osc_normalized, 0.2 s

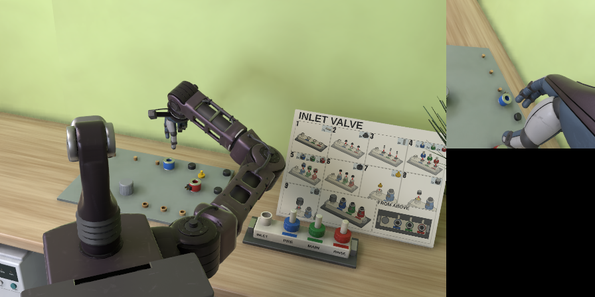R 592 -275 179, 1 1 -100, 99 -12 1, 45, tips 12 12 104, 20 69 105, 5 70 105, -9 34 55, -18 33 50. Base. Camera -581 62 877, 79 -33 -51, -36 -93 5

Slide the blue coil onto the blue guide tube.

[0.155, -0.031, -0.062, 0.027, -0.048, -0.213, -0.18, 0.000, -0.026, 0.000, 0.000, 0.000, 0.000, 0.000, 0.000, 0.000, 0.007, -0.001, -0.001, 0.000, 0.000, 0.000, 0.000, 0.000, 0.000]
